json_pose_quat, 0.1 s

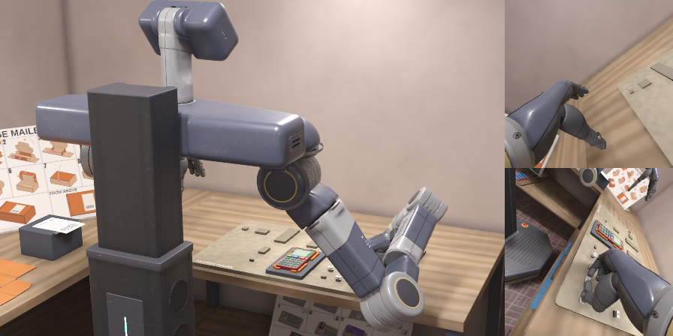R 362 -282 16, 0 4 -100, 6 100 4, 2, tips 18 34 106, 18 58 108, 6 44 71, -10 40 63, -21 40 57. L 467 250 162, 26 0 -97, -97 0 -26, 96, tips 15 12 123, 21 -106 124, 4 -106 125, -13 -107 122, -28 -104 102. Base. Camera -1191 -782 760, 86 44 -28, 45 -89 -2
{"right": {"position": [0.362, -0.282, 0.016], "rotation": [0.000, 0.032, 0.999, 0.021], "gripper": 0.002, "thumb": [0.018, 0.034, 0.106], "index": [0.018, 0.058, 0.108], "middle": [0.006, 0.044, 0.071], "ring": [-0.010, 0.040, 0.063], "little": [-0.021, 0.040, 0.057]}, "left": {"position": [0.467, 0.250, 0.162], "rotation": [0.091, -0.702, 0.700, -0.091], "gripper": 0.096, "thumb": [0.015, 0.012, 0.123], "index": [0.021, -0.106, 0.124], "middle": [0.004, -0.106, 0.125], "ring": [-0.013, -0.107, 0.122], "little": [-0.028, -0.104, 0.102]}, "base": [0.000, 0.000, 0.000]}

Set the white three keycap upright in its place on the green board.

{"right": {"gripper": 0.000, "thumb": [0.018, 0.036, 0.105], "index": [0.019, 0.056, 0.107], "middle": [0.006, 0.044, 0.070], "ring": [-0.010, 0.041, 0.062], "little": [-0.021, 0.039, 0.056]}}
